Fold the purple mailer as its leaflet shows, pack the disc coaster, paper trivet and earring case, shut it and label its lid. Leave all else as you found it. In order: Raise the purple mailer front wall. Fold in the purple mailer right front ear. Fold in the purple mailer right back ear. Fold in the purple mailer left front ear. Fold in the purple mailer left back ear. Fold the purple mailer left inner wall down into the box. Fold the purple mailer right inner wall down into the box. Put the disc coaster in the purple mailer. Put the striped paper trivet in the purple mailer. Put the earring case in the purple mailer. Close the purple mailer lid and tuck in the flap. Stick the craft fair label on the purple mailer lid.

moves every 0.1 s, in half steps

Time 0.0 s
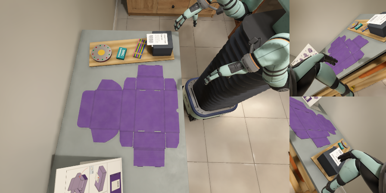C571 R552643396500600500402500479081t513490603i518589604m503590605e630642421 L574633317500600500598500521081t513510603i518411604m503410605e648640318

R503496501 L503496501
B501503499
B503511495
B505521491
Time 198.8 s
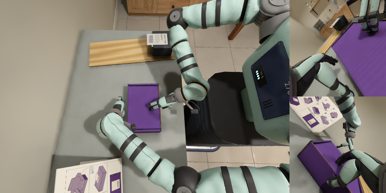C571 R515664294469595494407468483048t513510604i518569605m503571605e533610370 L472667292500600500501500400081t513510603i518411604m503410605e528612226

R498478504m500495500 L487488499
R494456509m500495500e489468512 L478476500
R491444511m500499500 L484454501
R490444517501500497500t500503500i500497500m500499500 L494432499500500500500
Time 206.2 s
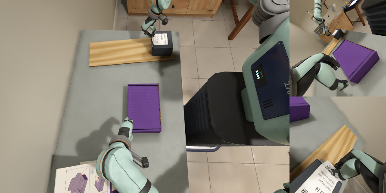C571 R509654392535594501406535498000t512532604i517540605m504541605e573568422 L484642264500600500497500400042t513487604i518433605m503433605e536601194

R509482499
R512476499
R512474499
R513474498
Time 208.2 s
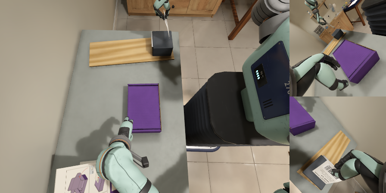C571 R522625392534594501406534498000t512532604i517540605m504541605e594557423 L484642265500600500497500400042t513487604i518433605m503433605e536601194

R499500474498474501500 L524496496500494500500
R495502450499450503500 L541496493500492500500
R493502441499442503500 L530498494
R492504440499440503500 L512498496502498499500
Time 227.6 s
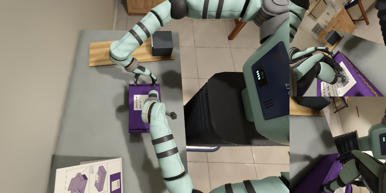C571 R499660324503591458600498502075t513496604i518583605m503584605e531599377 L509661301500600500501500400011t513473605i518449606m504450605e534616211

L466502500t500498499i500499500
L466502500t498498499i500502500m500499501
L467502498t498498499m500499501
L467502498i500502500
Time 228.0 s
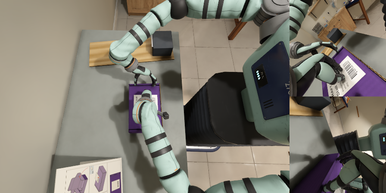C571 R499660324503591458600498502076t513496604i518584605m503584605e531599377 L502661301500600500501500400007t513471604i518450606m504451605e532615213

L467502498i500502500
L467502498
L467502498m499498501
L467502498
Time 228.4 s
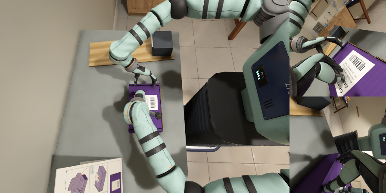C571 R499660324502591458600498502076t513496604i518584605m503584605e531599377 L495661301500600500501500400005t512470604i518453605m504452605e531614216

Ri503493502 L467502498
L467502498i499499499
L474502498i499498500
Lt500501501
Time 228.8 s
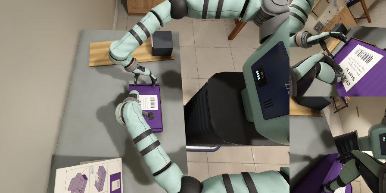C571 R499660324503591458600498502076t513496604i518584606m503584605e531599377 L489661301500600500501500400005t513469604i517452605m503452605e530613220

Lt500501501
Li501500500m500497502
Li501500500
R501488502t500506500i501494500m500494500 L504484495t500508500i501494500m500491501
R502454503502504503500i500495500 L510448486500496500500t499516500i500489500m500484501
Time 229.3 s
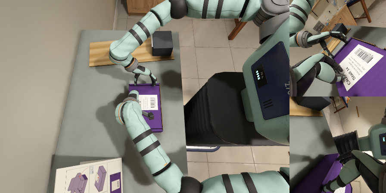C571 R499660324503591458600498502075t513496604i518582606m503584605e531598378 L489660301500600500502500400006t513470605i518451605m503451606e529612219

R507434510506514501500m500494500 L519432465500490500500t500517500i500484500m500484499
R517444525514530495500t500503500i499498499m500496500 L532446431500480500500t500517500i500483500m500485499
R521458534519540492500t500507500i500497500 L542458410500476500500t500515500i500483500m500486499
R521462534520542491500t500501500i500499500 L544464406501474497500
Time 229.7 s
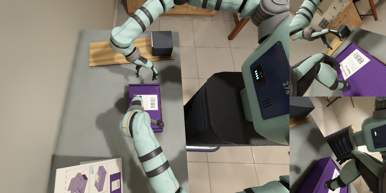C571 R500649328498594465599497486062t513502604i518577605m503576605e534590388 L493649290499600500513500401044t513489605i518433605m503431605e533606201

R518464536520544491500i500499500 L540468407501474497500
R517468539520544491500e524460542 L540468407499474498500
R517468539520542491500 L540468407499474498500
R519466538519542489500 L540468407499474498500
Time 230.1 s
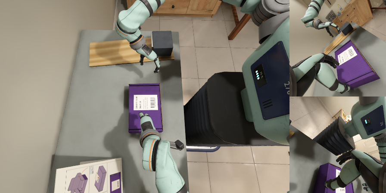C571 R504642337495598482588496453060t513503604i518575605m503576605e540581398 L502642269499600500532500405059t512496605i518425605m503424605e545598181

R518466536519542489500 L541468405499474498500
R518466536520542491500 L543466407501474497500
R515474529516534491500 L533474428501482497500
R507486514 L516488467499492498500
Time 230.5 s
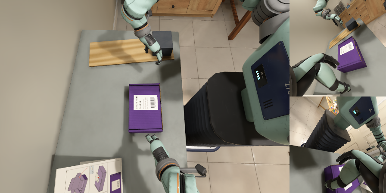C571 R508635345499600498568500427060t513503604i518575605m503576605e546574405 L510635249499600500550501413060t512497605i518425605m503424605e562587166

R501498504502502499500
hold
hold
hold
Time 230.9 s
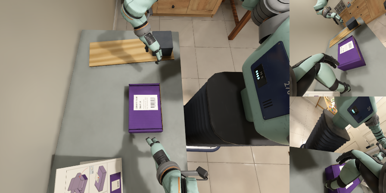C571 R508635346500600500566500425060t513503604i518575605m503576605e546574405 L510634247500600500552500414060t512497605i518425605m503424605e562586166

hold
R507494500 L506496498
hold
hold
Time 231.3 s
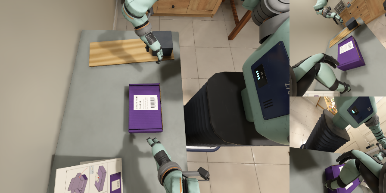C571 R509634346500600500566500425060t513503604i518575605m503576605e547574405 L511634247500600500552500414060t512497605i518425605m503424605e563586166

hold
hold
hold
hold
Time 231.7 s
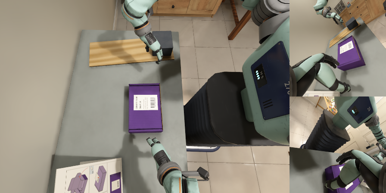C571 R509634346500600500566500425060t513503604i518575605m503576605e547574405 L511634247500600500552500414060t512497605i518425605m503424605e563586166

hold
R503498501
hold
hold
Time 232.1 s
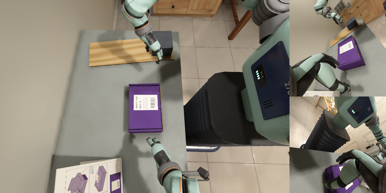C571 R509634346500600500566500425060t513503604i518575605m503576605e547574405 L511634247500600500552500414060t512497605i518425605m503424605e563586166

hold
hold
hold
hold
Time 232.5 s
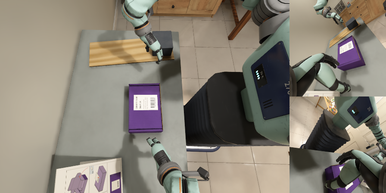C571 R509634346500600500566500425060t513503604i518575605m503576605e547574405 L511634247500600500552500414060t512497605i518425605m503424605e563586166

done
